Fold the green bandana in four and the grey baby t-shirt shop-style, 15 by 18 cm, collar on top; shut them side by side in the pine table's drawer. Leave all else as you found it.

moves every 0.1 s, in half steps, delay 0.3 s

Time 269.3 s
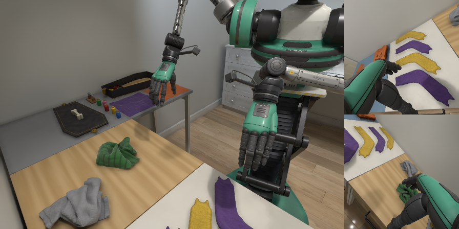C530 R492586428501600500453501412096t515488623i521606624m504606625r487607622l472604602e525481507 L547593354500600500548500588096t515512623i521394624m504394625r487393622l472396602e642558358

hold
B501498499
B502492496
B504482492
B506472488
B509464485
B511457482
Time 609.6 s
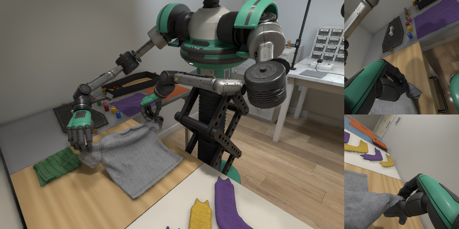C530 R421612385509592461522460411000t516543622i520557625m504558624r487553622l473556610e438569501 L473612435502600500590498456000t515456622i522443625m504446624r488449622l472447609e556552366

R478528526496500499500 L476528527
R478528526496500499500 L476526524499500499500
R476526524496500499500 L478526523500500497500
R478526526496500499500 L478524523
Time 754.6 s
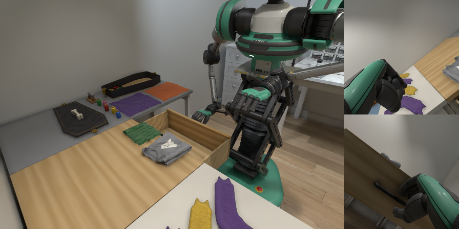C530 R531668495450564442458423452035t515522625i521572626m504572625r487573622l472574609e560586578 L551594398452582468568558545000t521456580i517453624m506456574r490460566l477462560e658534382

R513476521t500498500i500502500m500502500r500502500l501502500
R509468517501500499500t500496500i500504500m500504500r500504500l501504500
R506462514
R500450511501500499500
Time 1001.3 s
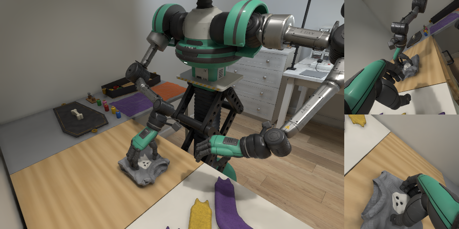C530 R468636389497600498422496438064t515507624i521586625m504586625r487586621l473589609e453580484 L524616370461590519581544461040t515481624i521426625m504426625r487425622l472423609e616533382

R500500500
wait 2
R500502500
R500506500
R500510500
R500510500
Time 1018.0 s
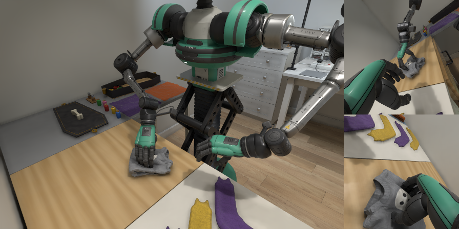C530 R473638397499600496493496400057t515511624i520584626m504582626r488578622l473581609e436571497 L524616370461590519581544461040t515481624i521426625m504426625r487425622l472423609e617532383

R500500500500498500500t500499501m500501500r500501500l500501500
R499500501500494500500t500494501i501505500m500506500r500508500l500507500
R497500503500488500500t500489501i501510500m500511500r500516500l499514498
R497500506500482500500t500489500i500510500m500512500r500516500l499514497
R500500508500476500500t500491499i500507499
R502500513500472500500t500493499l500504499
R503500517500470500500
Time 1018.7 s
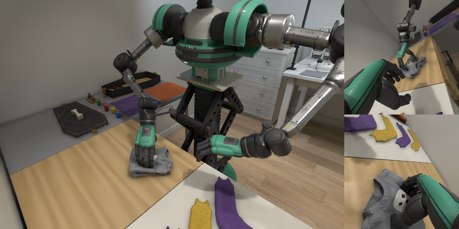C530 R473638397500600496497496400067t515506625i521589626m504588626r488586622l473587609e436570497 L524616370461590519581544461040t515481624i521426625m504426625r487425622l472423609e617532383

R506500520500468500500e480466500
R507500521501468499500
R509500522501470499500
R512500522501470499500t500496499i500502500m500503499r500502500l500502499
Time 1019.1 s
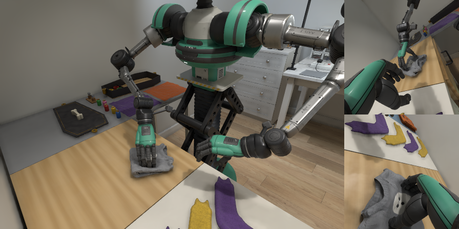C530 R474638399500600496515496401083t515497624i521595625m504595626r488595622l472597606e433566498 L524616370461590519581544461040t515481624i521426625m504426625r487425622l472423609e617532383

R515500525500468500500
R516500529500468500500m500503500
R520500536500470500500t500498500
R525500538501472499500
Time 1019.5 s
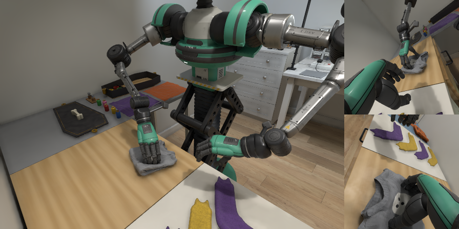C530 R476638404501600496536496407085t515496624i521596625m504596625r488596622l472597606e429559498 L524616370461590519581544461040t515481624i521426625m504426625r487425622l472423609e617532383

R527500538501476499500t501500500
R527500535501484499500t501500500
R526500531t501501500m500499500
R523500525
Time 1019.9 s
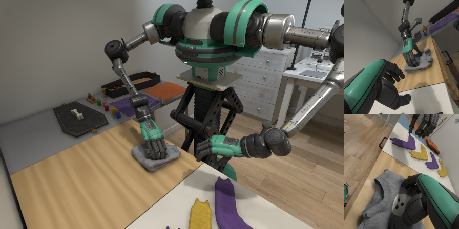C530 R479638411502600496555496417089t514494624i521597625m504598625r488597622l472597606e427555498 L524616370461590519581544461040t515481624i521426625m504426625r487425622l472423609e617532383

R519500518500500500500
R514500511
Rt501501501
hold
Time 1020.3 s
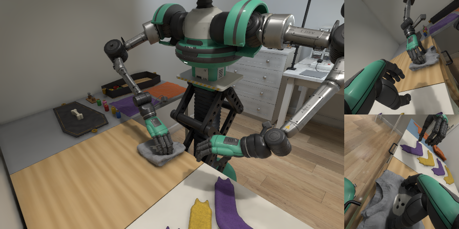C530 R485638417503600497561496421087t515495624i521597625m504598625r488597622l472597606e426555501 L524616370461590519581544461040t515481624i521426625m504426625r487425622l472423609e617532383

hold
hold
Rt501501500
hold
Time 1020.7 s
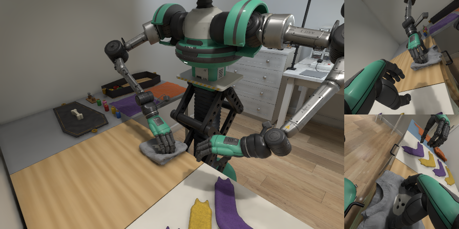C530 R486638418503600497561496421087t515496625i521597625m504598625r488597622l472597606e426555501 L524616370461590519581544461040t515481624i521426625m504426625r487425622l472423609e617532383

hold
hold
hold
hold
Rt500501500
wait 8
Rt500500499
hold
hold
hold
hold
Rt500500501
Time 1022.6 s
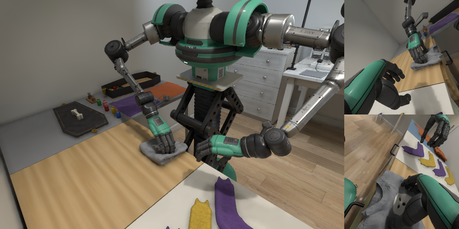C530 R486638418503600497561496421086t515496624i521597625m504598625r488597622l472597606e426555501 L524616370461590519581544461040t515481624i521426625m504426625r487425622l472423609e617532383

hold
hold
hold
hold
hold
Rt500501500
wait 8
Rt499500500
hold
hold
hold
Rt500500501
hold
Rt501500500
Rt501499500i500498501r500498500l500499500
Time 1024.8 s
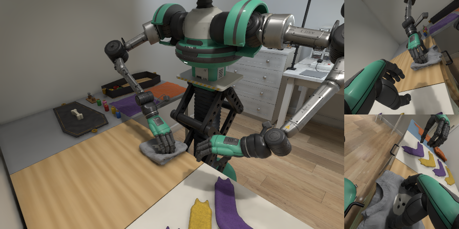C530 R486638418503600497561496421086t515496624i521597625m504598625r488597622l472597606e426555501 L524616370461590519581544461040t515481624i521426625m504426625r487425622l472423609e617532383

Rt500504501i500495501m500498500r500494500l500496502
Rt500510501i500493501m500496500
Rt500514501i500492500m500496500
Rt500512501i500494500m500497500
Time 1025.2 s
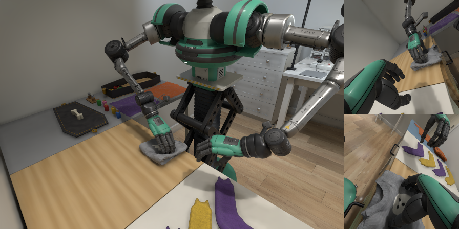C530 R486638418503600497561496421086t515496625i521597625m504598625r488597622l472596606e426555501 L524616370461590519581544461040t515481624i521426625m504426625r487425622l472423609e617532383

Rt500505500m500497500r500498500l500498501
Rt500500499i500499500r500497500l500497501
Rt500496499i500501500m500499500r500497500l500497501
Rt500496499r500497500l500497501
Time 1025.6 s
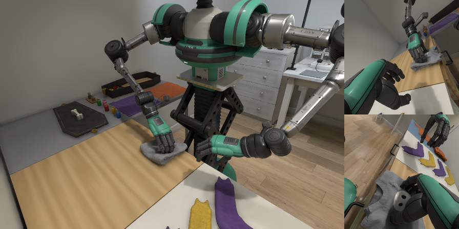C530 R486638418503600497561496421069t515507626i521588626m504594625r488591622l472593608e426555501 L524616371461590519581544461040t515481624i521426625m504426625r487425622l472423609e617532383

Rt500496499m500499500r500497500
Rt500497499
Rl500499500
Rt500498500m500499500r500499500l500501499
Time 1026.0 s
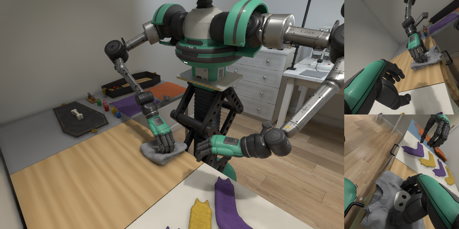C530 R486638418503600497561496421070t515506626i521588626m504592625r488588622l472590609e426555501 L524616370461590519581544461040t515481624i521426625m504426625r487425622l472423609e617532383

R500500503t500497500i500503500m500501500r500503500l500502499
R503500503t500494500i500507500m500505500r500509500l500508497
R506500506t501492499i500510499m500507500r500513500l500509497e499496499
R507500507500498500500i500508499m500506500
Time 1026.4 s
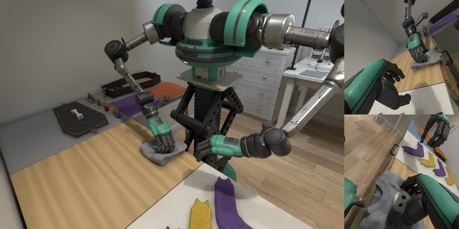C530 R486638418503600497561496421072t515503625i521588626m504592625r488586622l473588609e426555501 L524616370461590519581544461040t515481624i521426625m504426625r487425622l472423609e617532383

R509500508t501495500l500504498
R511500508500498500500t501496500
R510500510500498500500
R509500508
